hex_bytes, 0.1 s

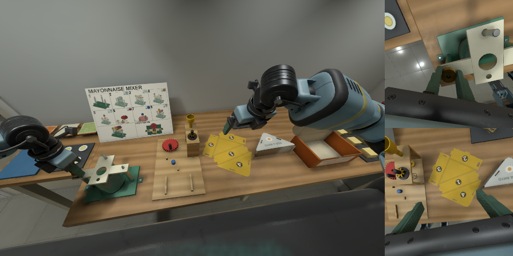R 178 331 342, -7 94 32, 97 -1 25, 109. L -425 443 227, 0 100 -1, 94 0 -34, 28. Base. Head -8 44. Camera 580, 0 70 72, 100 0 0

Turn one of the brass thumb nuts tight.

80080080080080080002C7FD8098037F780AA7FC9A800800800800800
